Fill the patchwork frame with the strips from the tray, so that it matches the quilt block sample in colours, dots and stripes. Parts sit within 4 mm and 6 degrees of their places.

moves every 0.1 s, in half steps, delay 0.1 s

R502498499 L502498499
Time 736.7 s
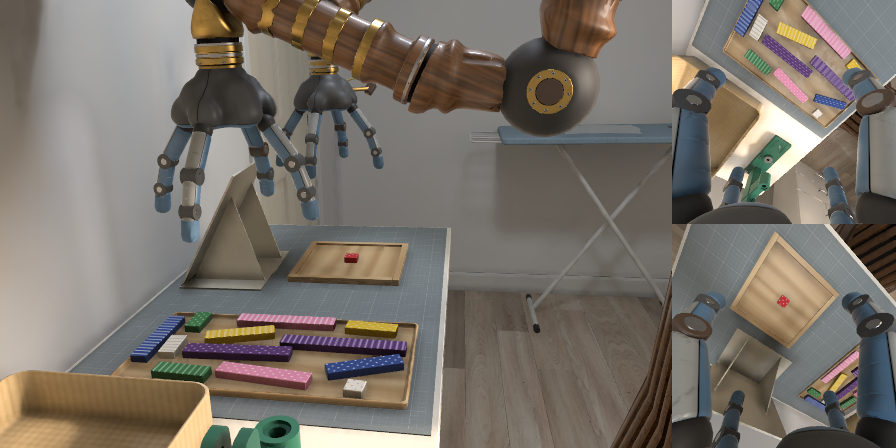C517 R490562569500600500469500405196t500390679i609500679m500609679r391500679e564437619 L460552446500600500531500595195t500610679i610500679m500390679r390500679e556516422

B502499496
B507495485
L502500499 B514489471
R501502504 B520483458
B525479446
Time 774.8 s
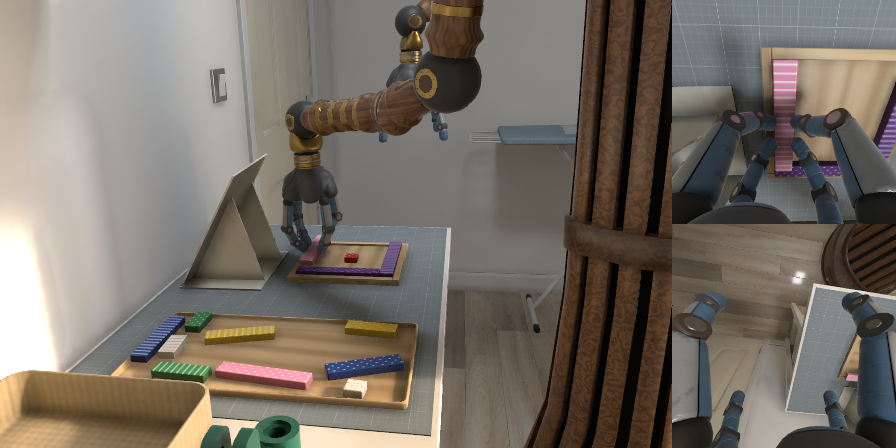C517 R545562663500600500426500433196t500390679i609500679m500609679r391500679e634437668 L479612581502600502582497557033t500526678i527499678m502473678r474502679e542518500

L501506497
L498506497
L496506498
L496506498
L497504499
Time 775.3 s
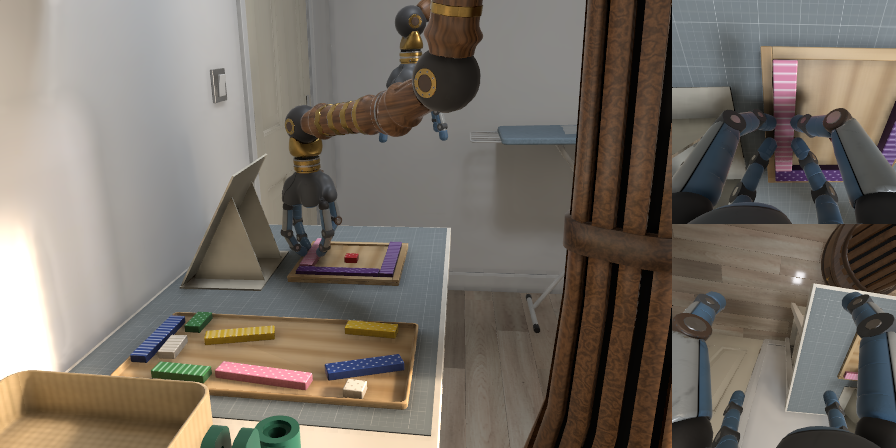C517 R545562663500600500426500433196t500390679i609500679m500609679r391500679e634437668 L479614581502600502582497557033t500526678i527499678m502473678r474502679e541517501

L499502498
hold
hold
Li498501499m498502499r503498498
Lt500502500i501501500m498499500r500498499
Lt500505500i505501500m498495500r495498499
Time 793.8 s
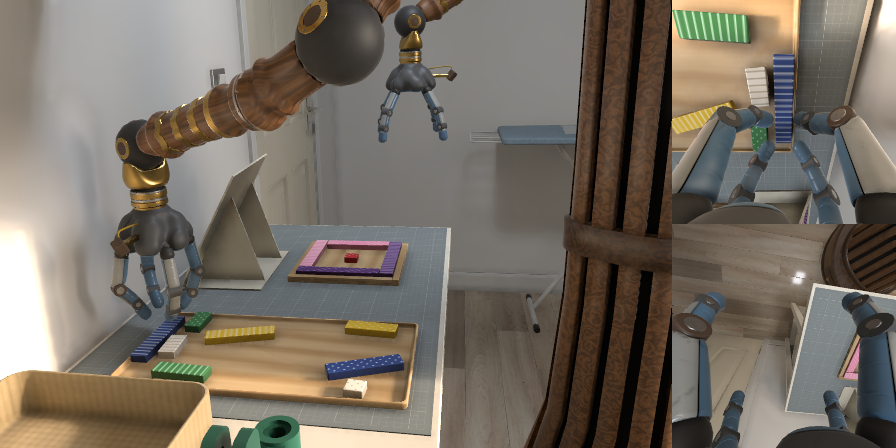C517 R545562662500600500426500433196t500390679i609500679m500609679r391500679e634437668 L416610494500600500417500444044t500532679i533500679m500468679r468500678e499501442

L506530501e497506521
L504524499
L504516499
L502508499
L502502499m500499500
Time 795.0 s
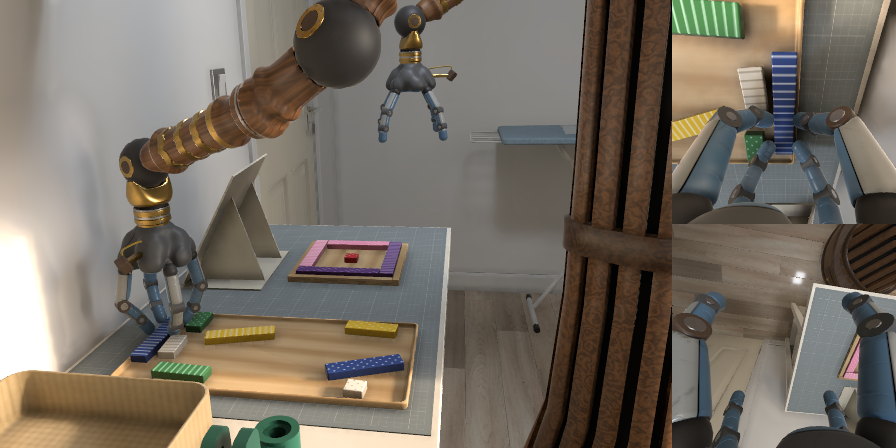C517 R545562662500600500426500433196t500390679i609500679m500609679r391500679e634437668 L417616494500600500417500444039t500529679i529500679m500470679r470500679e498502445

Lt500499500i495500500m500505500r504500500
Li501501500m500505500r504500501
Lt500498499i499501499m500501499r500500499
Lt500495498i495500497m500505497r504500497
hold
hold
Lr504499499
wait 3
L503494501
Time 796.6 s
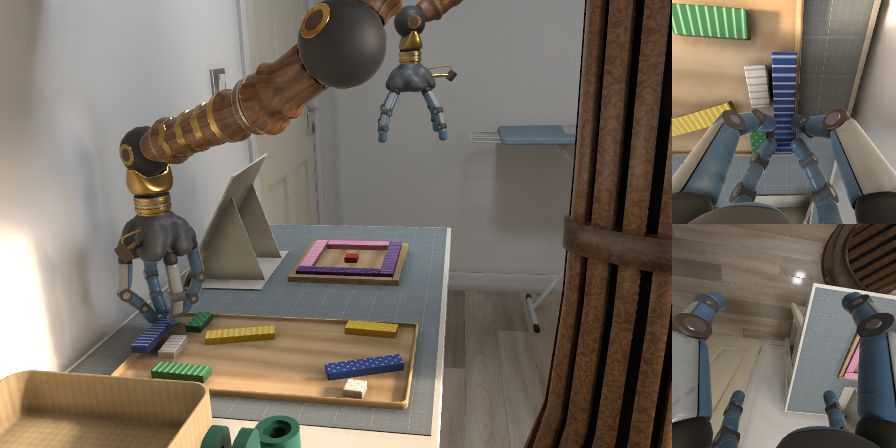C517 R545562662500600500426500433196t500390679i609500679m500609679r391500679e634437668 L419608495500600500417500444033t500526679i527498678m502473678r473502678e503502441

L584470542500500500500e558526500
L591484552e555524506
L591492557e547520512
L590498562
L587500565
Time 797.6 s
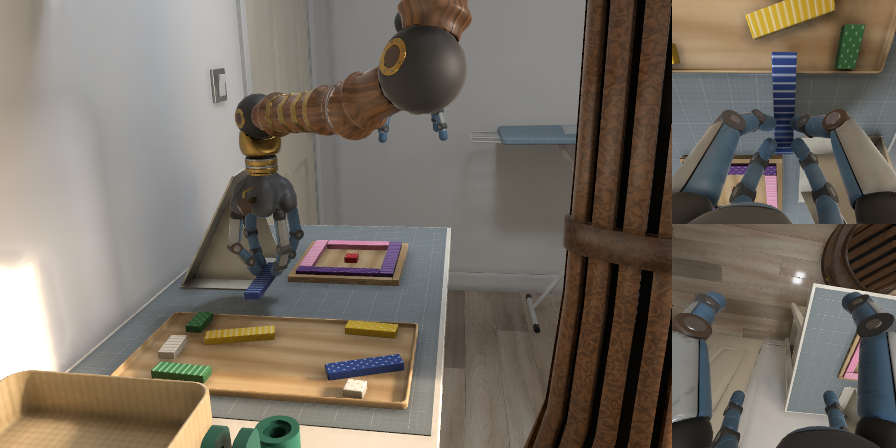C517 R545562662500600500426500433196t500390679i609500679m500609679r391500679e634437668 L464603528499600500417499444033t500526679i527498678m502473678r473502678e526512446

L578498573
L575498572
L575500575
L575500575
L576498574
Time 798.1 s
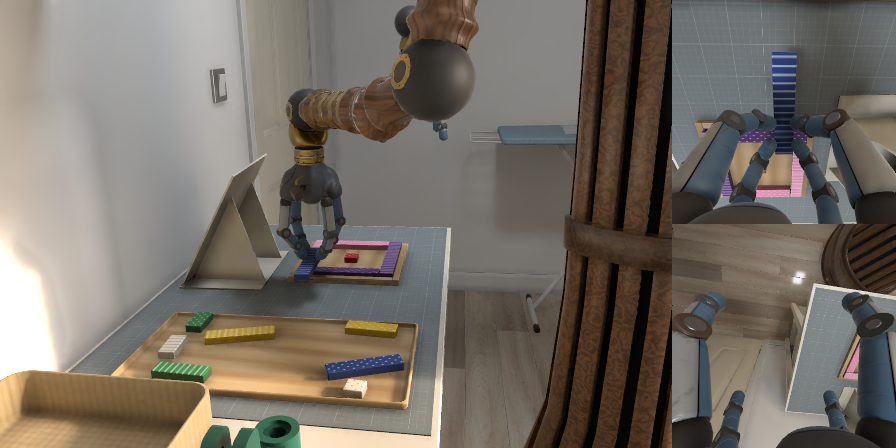C517 R545562663500600500426500433196t500390679i609500679m500609679r391500679e634437668 L485603549499600500417499444033t500526679i527498678m502473678r473502678e530516457

L575498572500502500500e518514555
L575498572e520512559
L577502571e527512561
L576504570e531510564
L568512558
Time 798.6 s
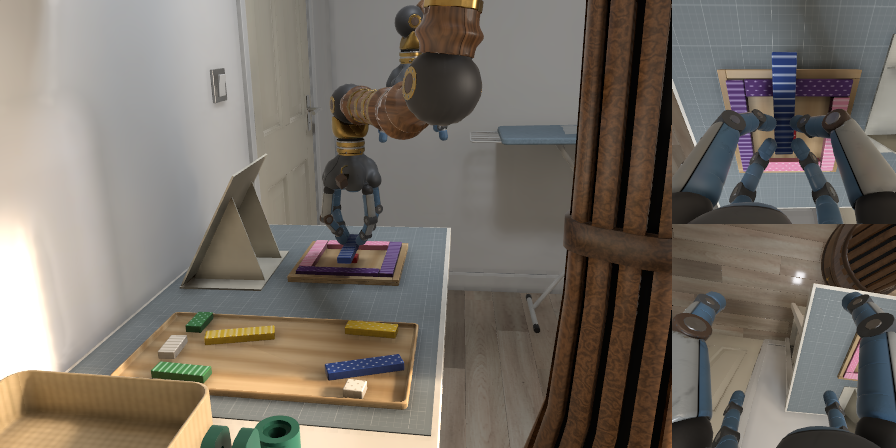C517 R545562663500600500426500433196t500390679i609500679m500609679r391500679e634437668 L506603569499600499417499444033t500526679i527498678m502473678r473502678e536519472

L556516547
L536520529
L519520514
L507514503
hold
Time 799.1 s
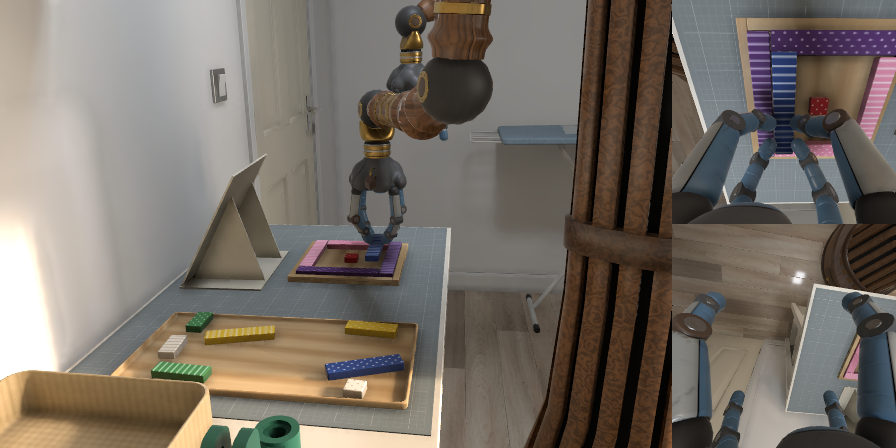C517 R545562663500600500426500433196t500390679i609500679m500609679r391500679e634437668 L517609579499600499417498444033t500526679i527498678m502473678r473502678e541520479

hold
hold
hold
hold
L499498496
hold
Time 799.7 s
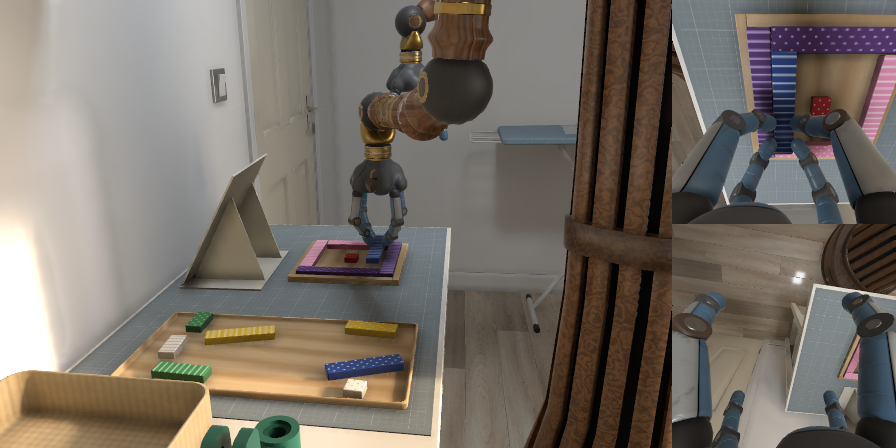C517 R545562663500600500426500433196t500390679i609500679m500609679r391500679e634437668 L517609579499600500417499444033t500526679i527498678m502473678r473502678e541520479

hold
hold
L499504498498500501500
L498510501497500502500
L499512503
L500510500
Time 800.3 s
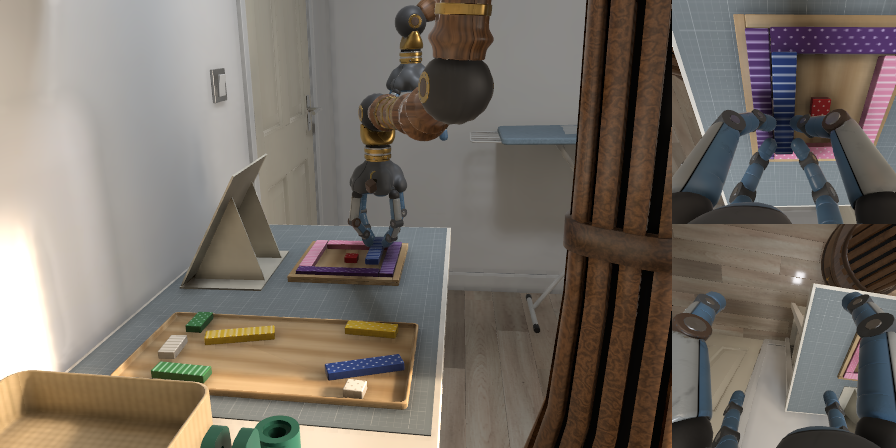C517 R545562663500600500426500433196t500390679i609500679m500609679r391500679e634437668 L516610580498600498417497444033t500526679i527498678m502473678r473502678e542520481

L499510496
L499510496
L502508496
L502506496
L504504495
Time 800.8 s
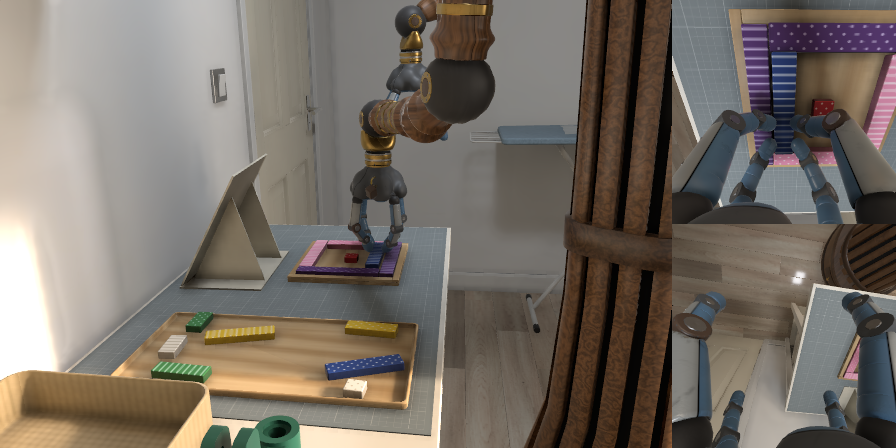C517 R545562663500600500426500433196t500390679i609500679m500609679r391500679e634437668 L516613580498600498417497444033t500526679i527498678m502473678r473502678e542520481

L504502495
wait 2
Li496502499
Lt500500499i499502499m498502499r501498499
Lt500504500i503502500m498497500r497498500
Lt500507500i506502500m499495500r495498500
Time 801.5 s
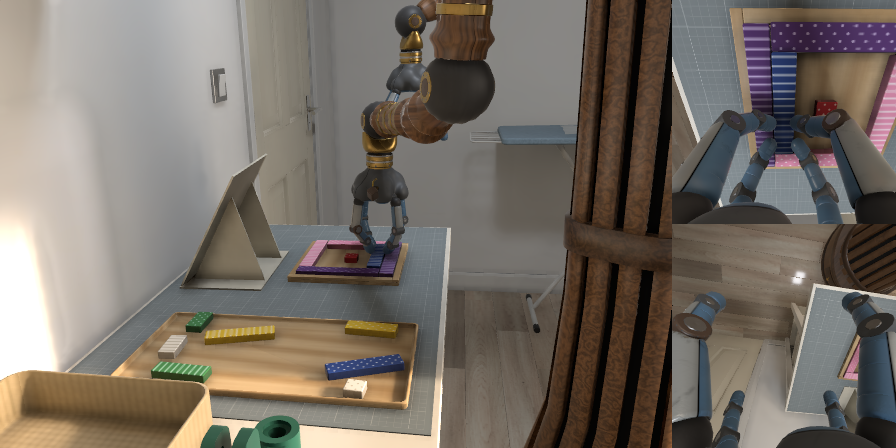C517 R545562663500600500426500433196t500390679i609500679m500609679r391500679e634437668 L517614579498600498417497444033t500526678i526498678m501473678r473502678e542520481

Li506501501m499494501r495499501
Lm499494501
Lr498500500
Lm499496501
hold
Lm500497501
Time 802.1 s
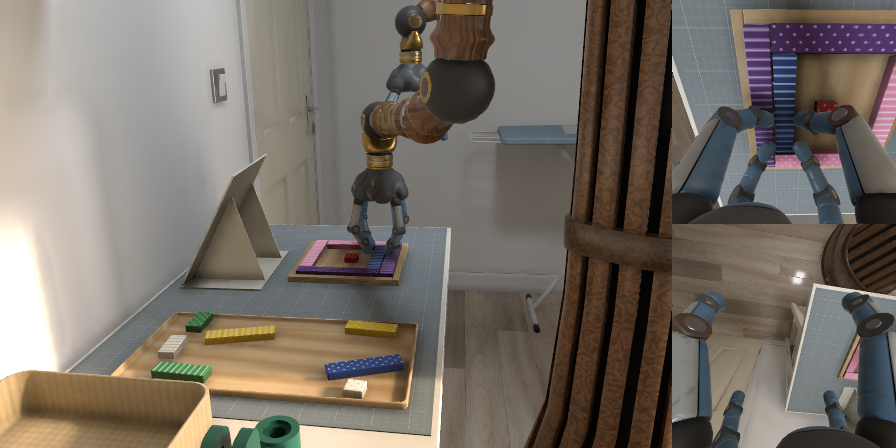C517 R545562663500600500426500433196t500390679i609500679m500609679r391500679e634437668 L517614579498600498417497444046t500533678i532500679m500467678r467500679e542520481

hold
L501498497
L501486497
L501472494500498500500m500498501
L497462478500490500500m500501500
L494460458500482500500
L492468438500474500500m500502499
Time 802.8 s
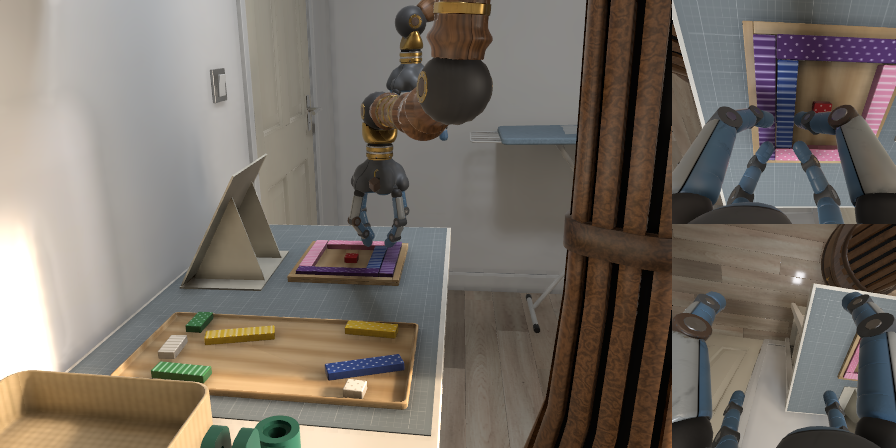C517 R545562663500600500426500433196t500390679i609500679m500609679r391500679e634437668 L517606575497600498421497438047t500533678i532500679m500466679r467500679e539519475

L491480426502468499500
L491490422502466499500m500501500e465486427
L490494420499464498500e470484431
L492496421499464498500
L492498421502466499500
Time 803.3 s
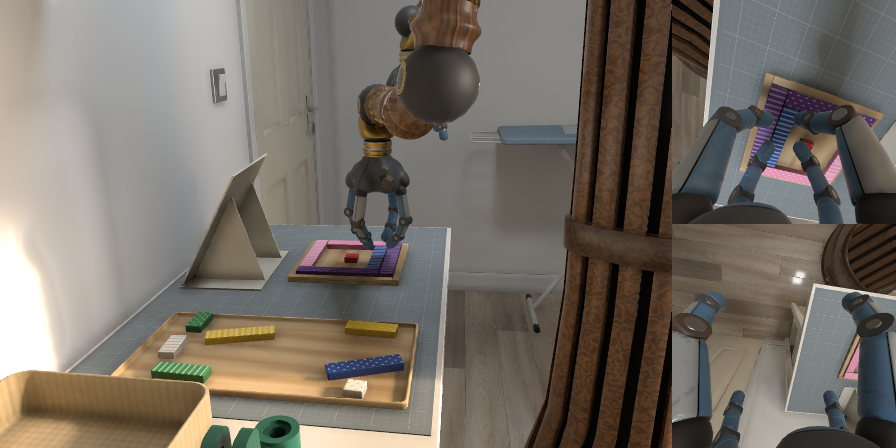C517 R545562663500600500426500433196t500390679i609500679m500609679r391500679e634437668 L514603554498600498445497416046t500533678i532500679m500467679r467500679e530515453

L491500422502466499500
L491500422500464500500
L492500421499464498500
L491500422501466497500
L491500422502466499500
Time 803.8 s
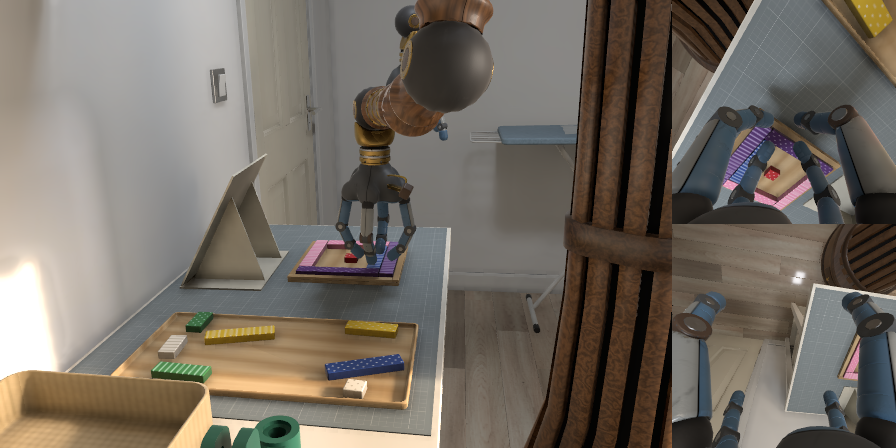C517 R545562663500600500426500433196t500390679i609500679m500609679r391500679e634437668 L512603533499600499477499403046t500533678i532500679m500467679r467500679e531509434

L492500423500466500500
L492500423500466500500e518474444
L494500422500466500500
L492500421500466500500
L492500423502466499500
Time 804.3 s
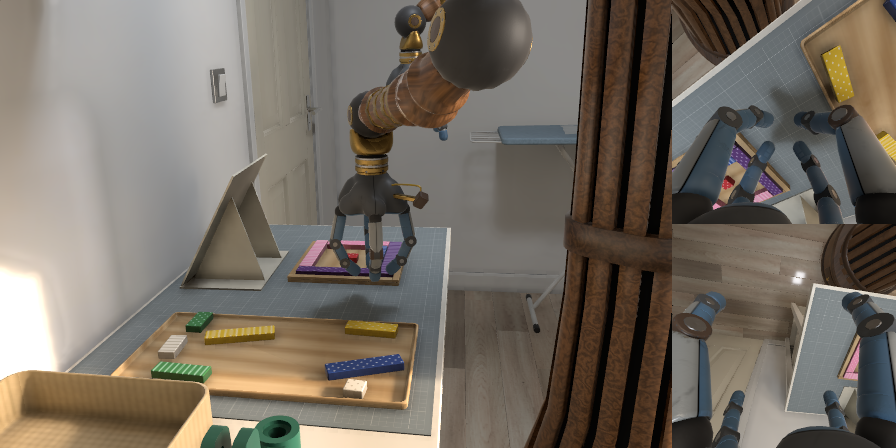C517 R545562662500600500426500433196t500390679i609500679m500609679r391500679e634437668 L510603512499600499510499400046t500533678i532500679m500467679r467500679e538501417

L492500423502464499500
L491500422500464500500
L492500421500466500500
L494498422500466500500
L492498423500466500500e542470469
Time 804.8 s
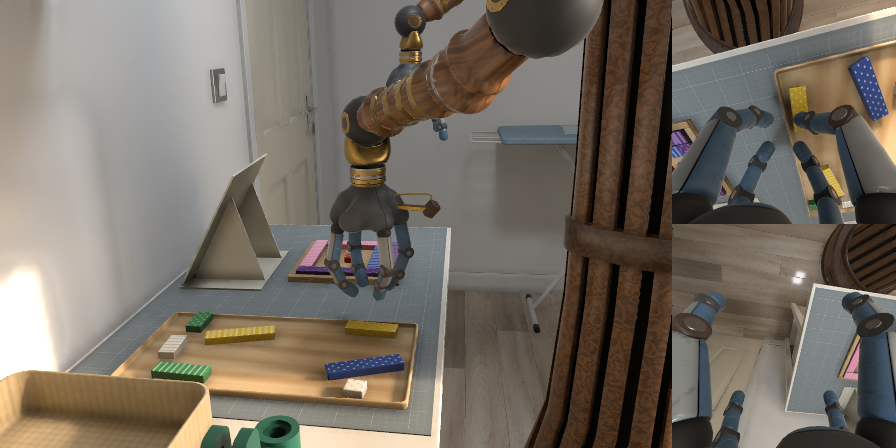C517 R545562662500600500426500433196t500390679i609500679m500609679r391500679e634437668 L508603493500600500539500408046t500533678i532500679m500467679r467500679e549494407

L492500423500466500500e541472472
L491500422500466500500e545474477
L492500421500466500500e547476480
L494504422500464500500e546478486
L493508425500466500500
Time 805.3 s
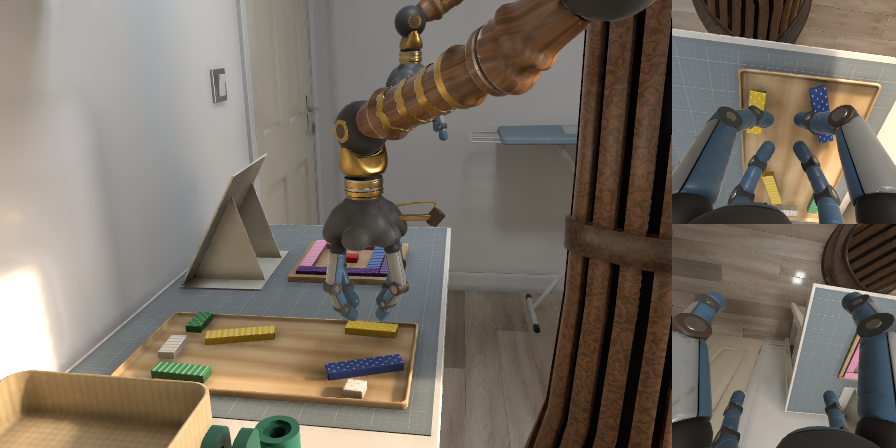C517 R545562662500600500426500433196t500390679i609500679m500609679r391500679e634437668 L505603470500600500570500429046t500533678i532500679m500467679r467500679e564485399

L494514434500470500500
L495520443500474500500
L495522460500482500500
L499520477500490500500
L501512490
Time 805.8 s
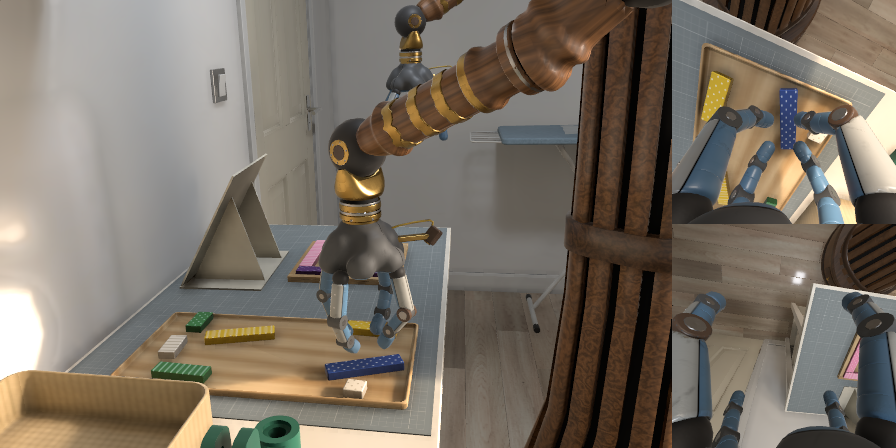C517 R545562662500600500426500433196t500390679i609500679m500609679r391500679e634437668 L503609457501600500583499445046t500533678i532500679m500467679r467500679e571484400

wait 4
L502500499
hold
hold
L499514496501502502500
L496528493
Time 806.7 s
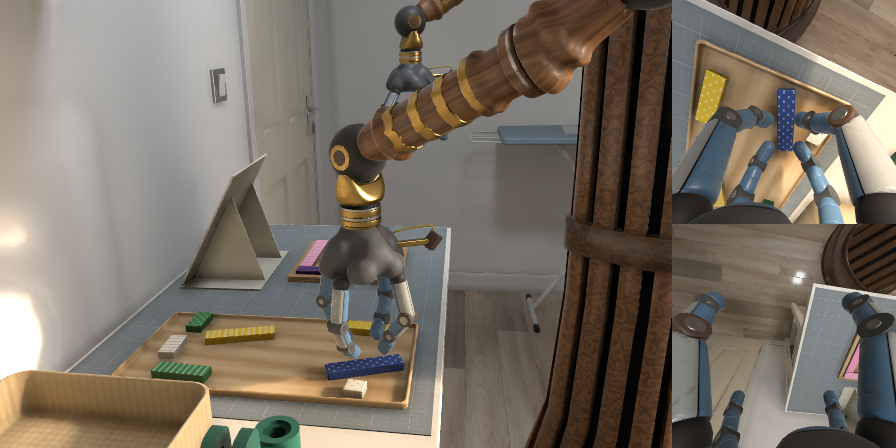C517 R545562662500600500426500433196t500390679i609500679m500609679r391500679e634437668 L503609457500600500583500445046t500533678i532500679m500467679r467500679e571484400

L497530495
L501524497
L502516499
L501510497498502501500
hold
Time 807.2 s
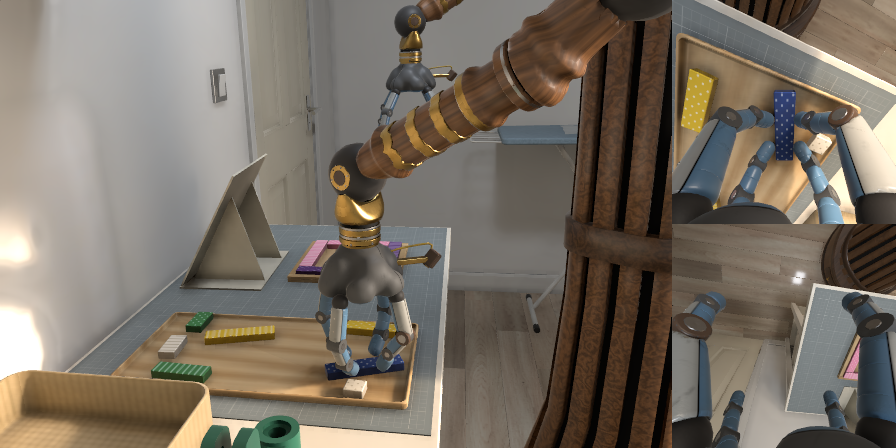C517 R545562662500600500426500433196t500390679i609500679m500609679r391500679e634437668 L503616456500600500583500444046t500533678i532500679m500467679r467500679e569486402

L502500499
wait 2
Lt500495500i495500500m500505500r505500500
Lt500491500r510500500
Lt500496500i495500500m500506500r505500500
Lt500500499i498500499m500502499r501500499
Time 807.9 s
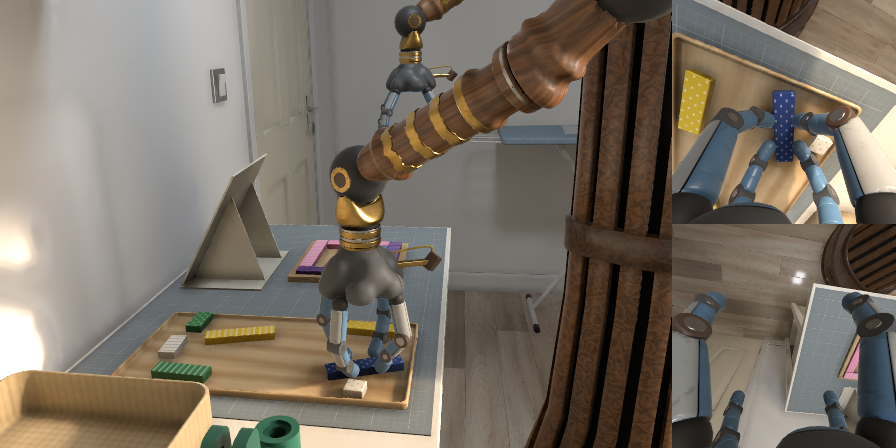C517 R545562662500600500426500433196t500390679i609500679m500609679r391500679e634437668 L503616456500600500582500443038t500528679i530499679m500470679r471500679e569486402

Lt500499498i495501497m500506497r503500497
Lm500505498r503499498
Lt500497500i496501499r504499499
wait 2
Lt500498499m499504498
Lr504499498
hold
L502500499
L502490499
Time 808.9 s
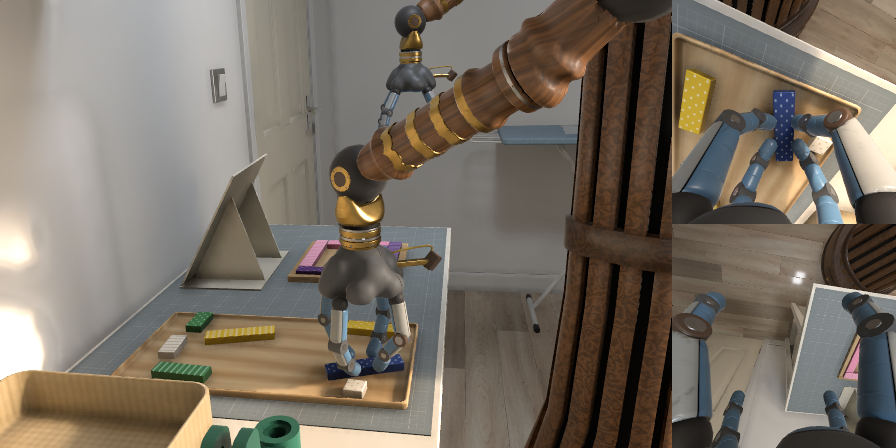C517 R545562662500600500426500433196t500390679i609500679m500609679r391500679e634437668 L503616456500600500583500443034t500527678i528499679m501473678r472501679e569486402

L502476499
L500464507
L500454524500502500500
L497454550500504500500e488504501
L495464578500508500500
